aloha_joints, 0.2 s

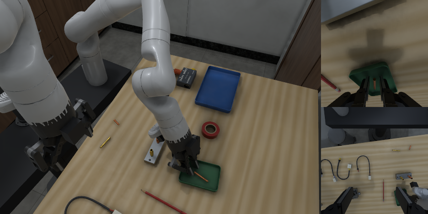R joints 16 21 -22 75 8 86 143, 449 -99 267, 0 0 -100, 0 100 0, 85. L joints 170 -55 121 92 79 51 111, 657 93 34, 43 -8 -90, 17 99 0, 22. Camera 740 -211 703, -33 53 -78, 87 50 -2
[2.974, -0.968, 2.112, 1.613, 1.387, 0.883, 1.933, 0.26, 0.281, 0.366, -0.384, 1.307, 0.135, 1.494, 2.489, 1.00]

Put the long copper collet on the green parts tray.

[2.966, -0.953, 2.090, 1.603, 1.362, 0.904, 1.958, 0.26, 0.281, 0.366, -0.384, 1.307, 0.135, 1.494, 2.488, 1.00]
